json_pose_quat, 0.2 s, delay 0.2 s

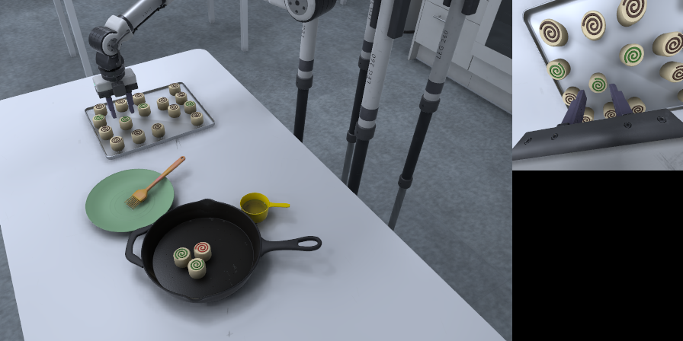R 720 -241 815, 0 1 -100, -100 3 0, 43. Base. Camera 921 905 1590, -37 -63 -68, -87 50 0
{"arm": {"position": [0.720, -0.241, 0.815], "rotation": [0.003, -0.698, 0.716, 0.001], "gripper": 0.043}, "base": [0.000, 0.000, 0.000]}

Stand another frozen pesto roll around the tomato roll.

{"arm": {"position": [0.720, -0.242, 0.792], "rotation": [0.003, -0.698, 0.716, 0.000]}}
